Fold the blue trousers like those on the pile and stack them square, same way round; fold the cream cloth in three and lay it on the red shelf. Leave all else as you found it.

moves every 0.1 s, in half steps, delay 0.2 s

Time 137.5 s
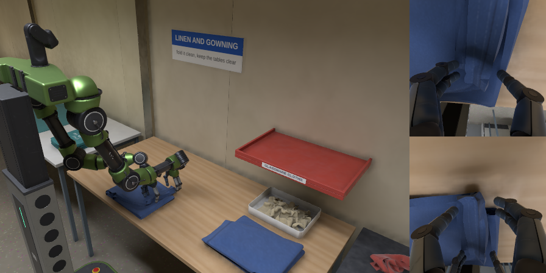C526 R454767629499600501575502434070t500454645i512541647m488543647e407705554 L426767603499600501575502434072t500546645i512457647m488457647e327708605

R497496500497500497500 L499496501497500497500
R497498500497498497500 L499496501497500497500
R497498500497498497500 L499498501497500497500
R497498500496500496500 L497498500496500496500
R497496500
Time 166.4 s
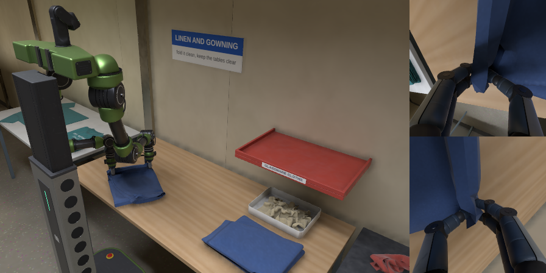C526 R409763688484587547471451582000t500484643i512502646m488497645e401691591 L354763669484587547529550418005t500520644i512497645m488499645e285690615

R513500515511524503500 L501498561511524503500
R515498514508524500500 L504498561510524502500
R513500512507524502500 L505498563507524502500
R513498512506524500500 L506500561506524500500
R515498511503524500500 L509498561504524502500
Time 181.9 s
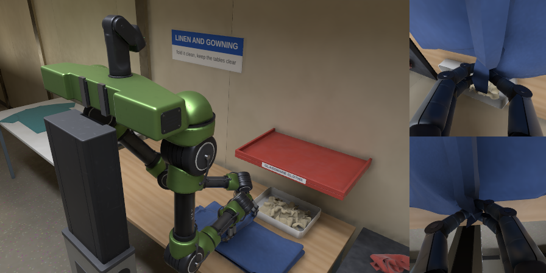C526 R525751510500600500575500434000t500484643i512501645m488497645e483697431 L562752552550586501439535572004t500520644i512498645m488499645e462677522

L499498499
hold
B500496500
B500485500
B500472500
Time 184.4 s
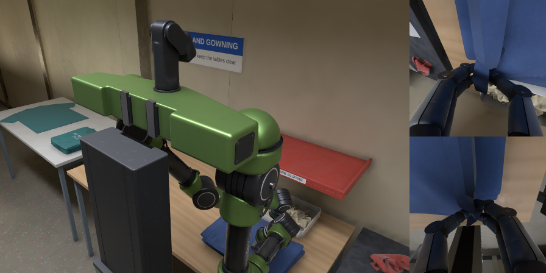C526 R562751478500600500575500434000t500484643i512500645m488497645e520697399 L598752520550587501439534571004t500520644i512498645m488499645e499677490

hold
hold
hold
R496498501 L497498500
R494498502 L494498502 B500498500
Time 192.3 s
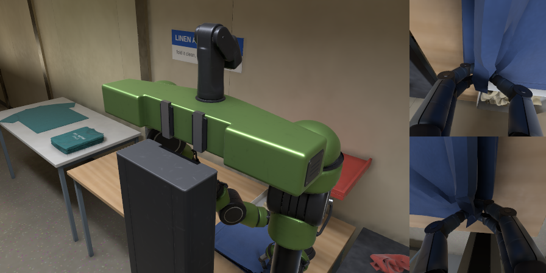C526 R568762471487599512574517435000t500484643i512500645m488497645e547696378 L605761513528594522426506567005t500520644i512498645m488498645e523679472

R500496500496500496500t500479503i500531502m500537502 L500498497499502496500t500518502i500473502m500470501
R500496500496500496500t500481502i500528500m500529500 L500496497t500519502i500473500m500473500
R500496500495500494500t500492500i500515499m500514499 L499498499497502497500t500514501i500487500m500486500
R499496499495500494500t500498500i500506500 L497498500497500497500t500510501i500495500
R497496500495500494500i500501500 L497498500497500497500t500507500
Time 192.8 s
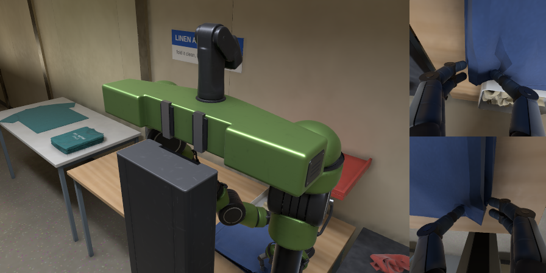C526 R568762471490599509575514435053t500464645i512533647m488534647e547696378 L606761512530593521427508568053t500536645i512466647m488466647e522680471

R497496500495500494500 L497498500i500501500m500501500
R497496500495500494500i500499500 L497498500497502497500t500503500
R499496499496500496500 L497498500t500501500
R499496499496500496500 L499498499499502496500
R499496499496500496500 L500496500t500500501
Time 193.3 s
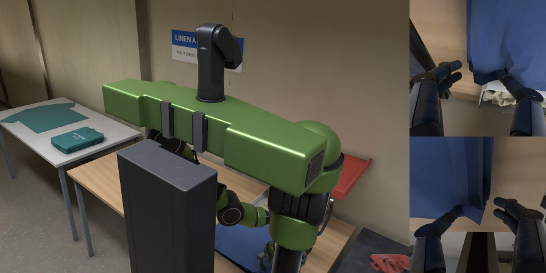C526 R568761471494600505575508434055t500463645i512536646m488536646e548696379 L606760512532593519428510568060t500541645i512464647m488464647e520681472

R499496499495500494500 L500496500499502496500t500499501
R499496499495500494500 L500496500t500498500
R497496500495500494500
R497498500496500496500 L500496497499500499500t500498500
R499498499496500496500 L500496497499500499500
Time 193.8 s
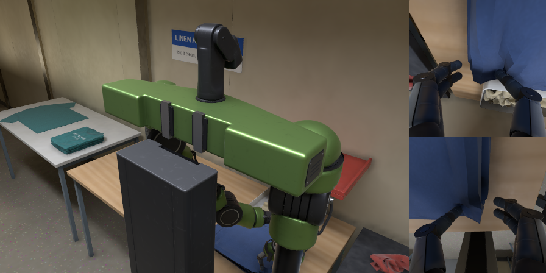C526 R568760470498600502575503434055t500463645i512536646m488536646e548696379 L606760512534592518429512569058t500539646i512464647m488464647e519681471

Lt500498500
L499498499499502499500
hold
hold
hold
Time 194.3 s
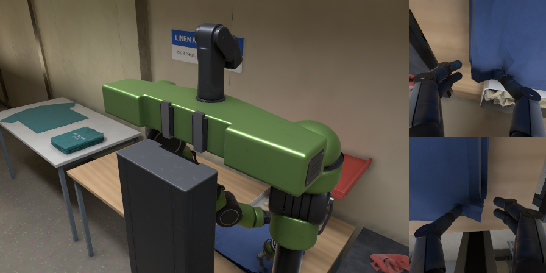C526 R568760470500600500575500434055t500463645i512536646m488536646e548697379 L607760512534592517429513569056t500537646i512464647m488464647e519682471

hold
hold
R497498500 L497500500
R496498501 L496498501
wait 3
R499486499 L496486498
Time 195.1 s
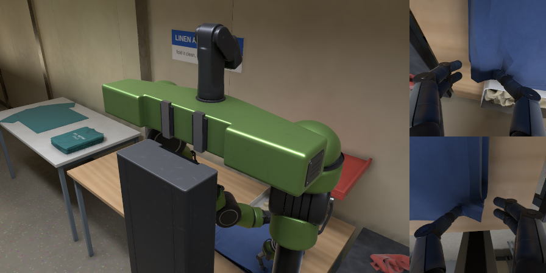C526 R568760471500600500575500434055t500463645i512536646m488536646e548697379 L606760512535592517430514570055t500537646i512464647m488464647e518682471

R500470497 L496470498t500499500
R507454493501504499500 L490454495501498501500
R515446487501510499500 L480444496503498503500t500500499
R535450477503516497500 L455446500505496506500t500501500
R555458465504522496500 L429454507506494510500t500501500
R569466460504524496500 L408462514506494510500
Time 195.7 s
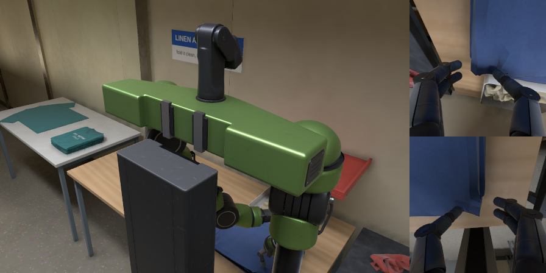C526 R570753469500600501573500432055t500463645i512536646m488536646e547696377 L604752512533593518429512569055t500536645i512464647m488464647e514685470

R575474458504522496500 L400470519506494510500
R576478459504520496500 L396476525505496509500
R576480462504520496500 L396480528505496509500
R576482465504520496500 L398482529505496509500
R573484468504522496500 L397484532
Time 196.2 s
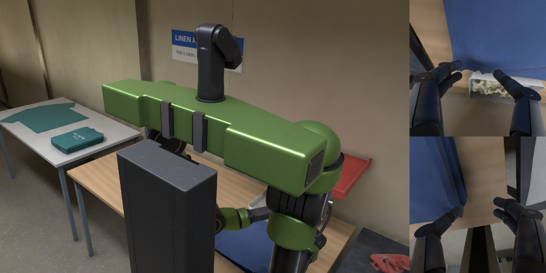C526 R585747461503600504562502421055t500463645i512536646m488536646e543696376 L586745515527594523426505567055t500537645i512464647m488464647e499692468

R570486470504524496500 L397488535
R567488476504526496500 L398490539
R565488480506526498500 L400492541
R563490484506526498500 L400492543
R563490487506524498500 L401494545
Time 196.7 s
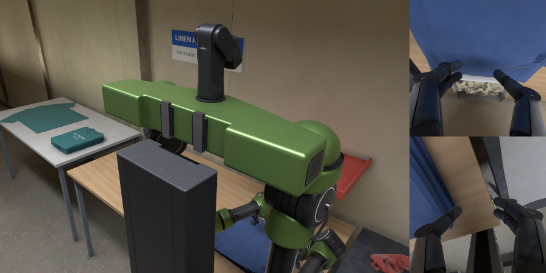C526 R600744455505600507548504412055t500463645i512536646m488536646e542696378 L565743523523594525425501566055t500537645i512464647m488464647e483696466

R562492488504522496500 L402494546
R561492491504522496500 L404494548
R560494492506522498500 L404494548
R558494494506520498500 L404496548
R557494492504520499500 L406498548
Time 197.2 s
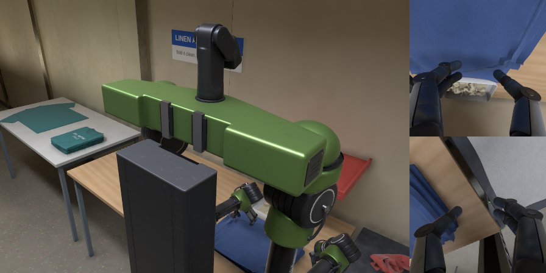C526 R613742453508599510532507406055t500463645i512536646m488536646e544696382 L544741533523594525425501566055t500537645i512464647m488464647e471697461

R553494493504518499500 L411498547
R549494494503516497500 L419498542
R540498497503514497500 L433498533
R530498498503510497500 L449498527
R519498497501506499500 L468498515
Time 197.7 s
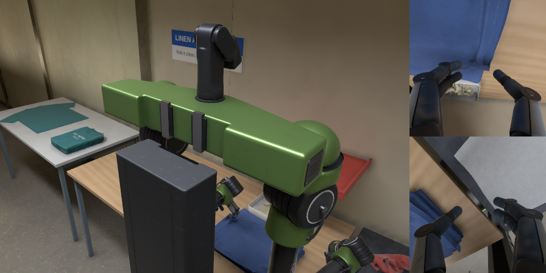C526 R625741452510599512520510402055t500463645i512536646m488536646e549697385 L526741543523594525425501566055t500537645i512464647m488464647e465697456

hold
hold
hold
hold
B502503500
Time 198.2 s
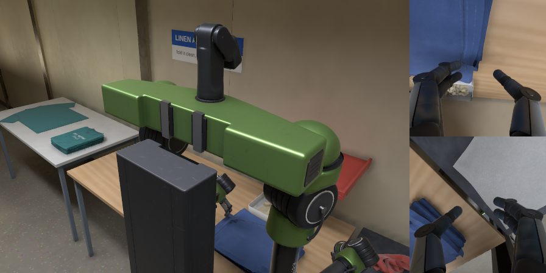C526 R628741452511599513516511402055t500463645i512536646m488536646e550697386 L521741546523594525425501566055t500537645i512464647m488464647e465697455

B507513500
B513527501
L494504508500500500500 B519539501
B524547501
B527552501
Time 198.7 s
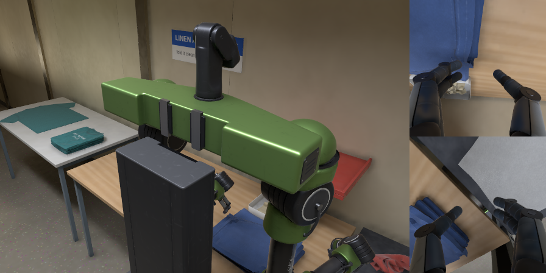C526 R625741461511598514516512402055t500463645i512536646m488536646e545697396 L517740555523594526425500566055t500537645i512464647m488464647e461697466

B527552502
B524547501
B519538501
B513526501
B506512500
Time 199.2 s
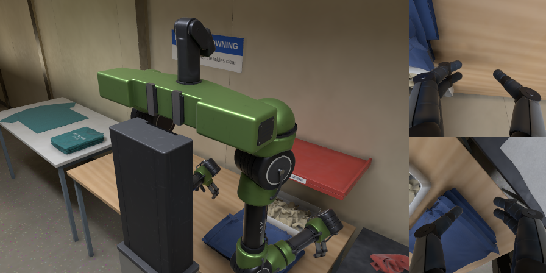C526 R613741491512599512517510402055t500463645i512536646m488536646e535697423 L505742584523594525424501565055t500537645i512464647m488464647e450697492

hold
hold
hold
hold
hold
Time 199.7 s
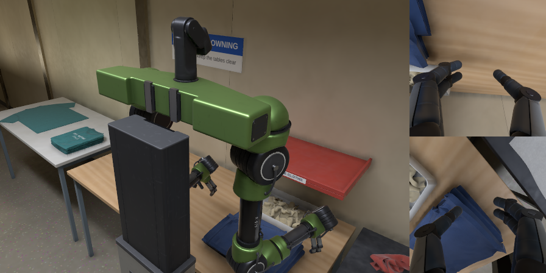C526 R613741492511598513517511402055t500463645i512536646m488536646e534697426 L505741585523594526424500565055t500537645i512464647m488464647e448697495

hold
hold
hold
hold
L500498497
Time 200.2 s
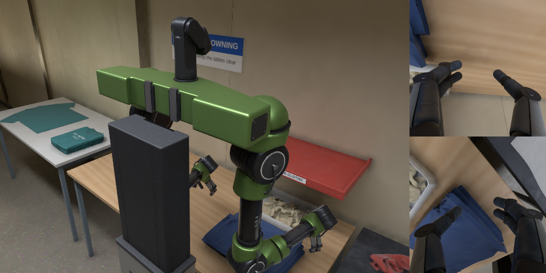C526 R612741493511599513517511402055t500463645i512536646m488536646e534697426 L504741586523594526424500565055t500537645i512464647m488464647e448697495

hold
hold
hold
hold
Re501508502 Le501508502
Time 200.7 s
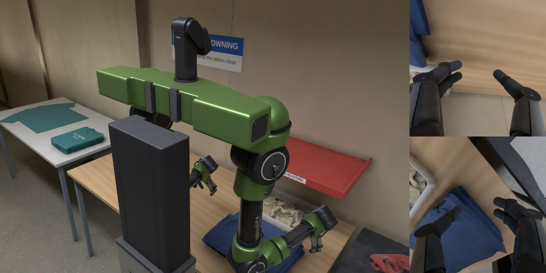C526 R612741493511599513517511402055t500463645i512536646m488536646e534697426 L504741586523594526424500565055t500537645i512464647m488464647e449697495

R499496498e501516502 L499496498e501516502
Re504526502 Le503526503
Re505532503 Le504532505
Re505538503 Le504540505
R499498498e508544503 Le505544506
Re510548505 Le507550508
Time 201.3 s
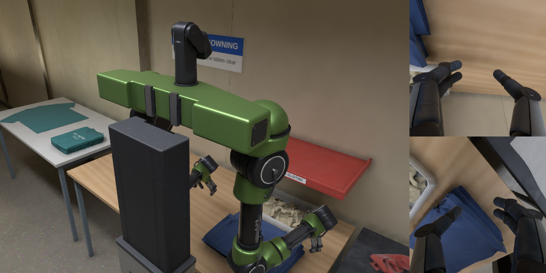C526 R612741493511599513517511402055t500463645i512536646m488536646e534702426 L504741586523594526424500565055t500537645i512464647m488464647e449702496

Re511552506 Le508552509
Re514554507 Le509554511
Re515554508 Le511554512
Re516554510 Le512554514
Re516554510 Le513554515
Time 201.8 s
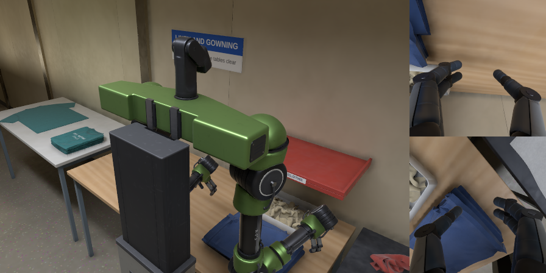C526 R612741493512598513517511402055t500463645i512536646m488536646e537712428 L504741586523594526424500565055t500537645i512464647m488464647e450712497

Re518550511 L499500498e513552515
R499500498e516544510 Le512546514
Re515538508 Le511538512
Re512530508 Le509530511
R499500498 L499500498
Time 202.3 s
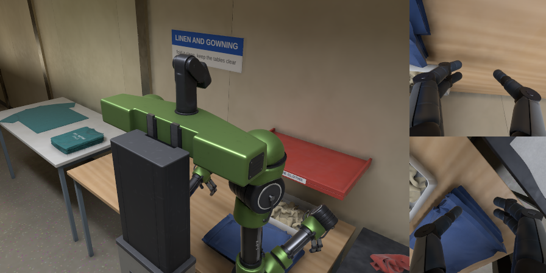C526 R612741493511598513517511402055t500463645i512536646m488536646e540722429 L504741586523594526424500565055t500537645i512464647m488464647e453722500

Re507514505 Le505514506
hold
hold
hold
hold
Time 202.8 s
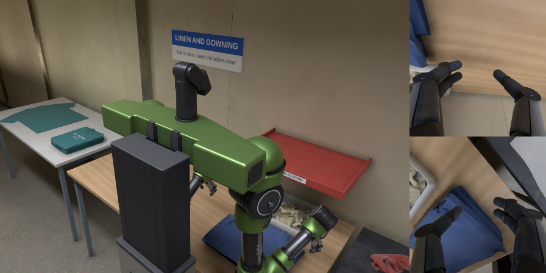C526 R612741493511599513517511402055t500463645i512536646m488536646e541725430 L504741586523594526424500565055t500537645i512464647m488464647e454726501

R498500501t500507500i500493500m500493500 L503500500499496496500t500495500i500505500m500505500
R498500504502498499500t500512500i500488500m500488500 L508502503499490490500
R498500507503496497500t500512500i500488500m500488500 L515502508500482484500t500495500i500505500m500505500
R499500508503496495500t500504500i500497500m500497500 L521504508500478479500t500495500i500506500m500506500
R499500511505494493500t500513496i500490498m500491498 L525504510500472473500t500495500i500506500m500506500
R499500514505494493500t500503500i500498500m500498500 L530504511501468470500t500497499i500503499m500503499
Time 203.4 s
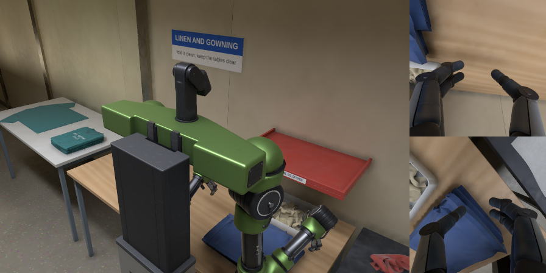C526 R612741493512598514518512402033t500474645i512525646m488525646e541725430 L506741587526593527420505560046t500532645i512469647m488469647e455726502

R500500516506494492500t500511497i500491498m500492498 L532504512499466469500t500488497i500509498m500509498
R499500517505494493500t500496502i500502501m500501501 L533504511498466467500t500497499i500503499m500503499
R500500518506494492500 L532504509498466467500t500492499i500507499m500507499
R499500517505494493500 L531504508498466467500t500505502i500497501m500497501
R499502517506494492500 L532504506499466469500
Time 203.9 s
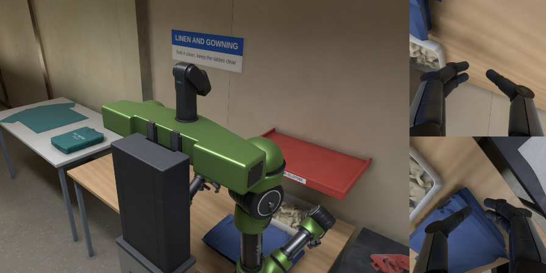C526 R613741497516597518523514404022t500481644i512520646m488520646e540725430 L513742589539586534412524541028t500523644i512477646m488477646e456725503

R499502517506492492500 L531504505499466469500
R499502520508492493500 L531504505501466467500
R499500520506492495500 L530504503499466466500
R499500520505494493500 L530504503499466466500
R499500520505494493500 L530504501498466467500
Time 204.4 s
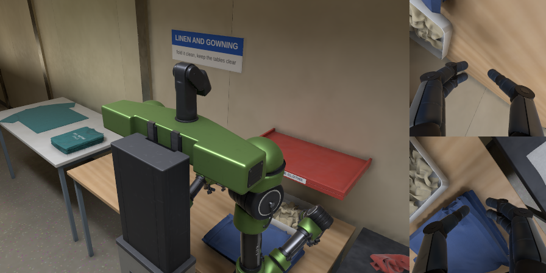C526 R613742501520595523529516406028t500477646i512522647m488522646e539725429 L520743591548576545412544519035t500527646i512475647m488475647e456725503

R499502520506494492500 L528504499498466467500
R499502520506494492500 L529502496498466467500
R499502520506492492500 L529502496494466468500
R497502521505492490500 L529502496489468470500
R498502523505490490500 L529502496482470470500
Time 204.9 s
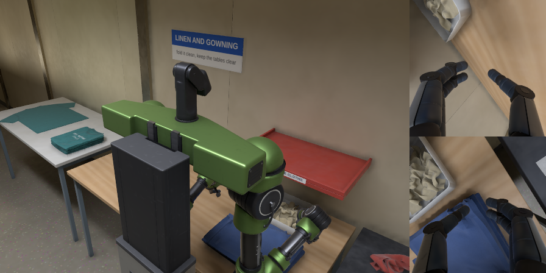C526 R613742506524593527534518408028t500477646i512522647m488522646e539725429 L527744592552564556423564497035t500527646i512475647m488475647e455726502

R497502524505490490500 L530502495479472470500
R498502525505490490500 L529500493477472470500
R497502527504490489500 L530500492477472470500
R497504527504490489500 L530500489477472470500
R497504527504490489500 L530500489477472470500
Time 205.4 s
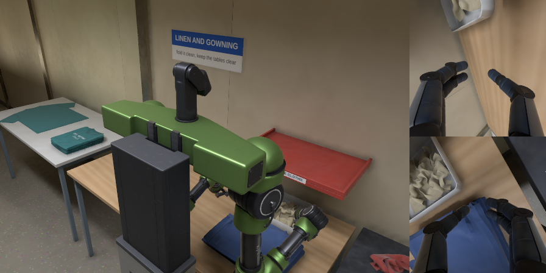C526 R613743511528590532541519411028t500477646i512522647m488522646e539725430 L533744591552561560442577472035t500527646i512475647m488475647e457725505

R498504528505490488500 L529500488477472470500
R497504530505490488500 L529500488477472470500
R497504530505488488500 L529500488477472470500
R498504528505488490500 L529500488475472469500
R497504527505490490500 L529500488475472469500
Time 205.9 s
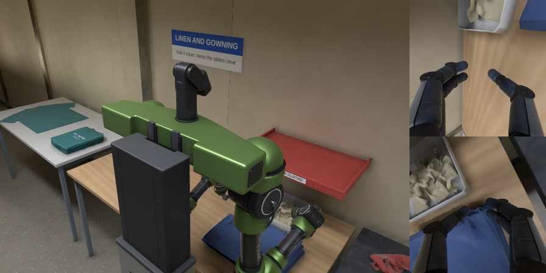C526 R613744517533587536549517414028t500477646i512522647m488522646e539725430 L540744589552560561467580449035t500527646i512475647m488475647e459725506

R497504527505490490500 L529502488477472470500
R497506527504490489500 L529502488477472470500
R498506528504490489500 L529502488475472471500
R497506530502490490500 L531502486473472476500
R497508530501490492500 L532502485472472480500
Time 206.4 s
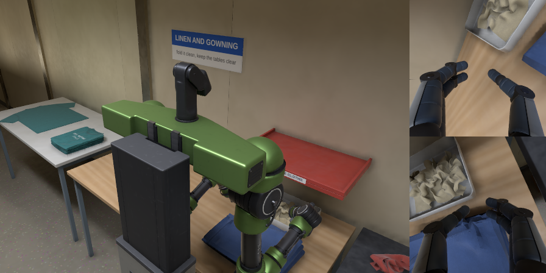C526 R613745523537583541557515419028t500477646i512522647m488522646e540725431 L546745587553559561496573432035t500527646i512475647m488475647e459725506

R497508530499490493500 L535504485470470481500
R497510530498492494500 L535506485469470482500
R497510530498492494500 L534508484469470482500
R497510530498492494500 L534508484469470482500
R497512530498492494500 L534512484469468482500
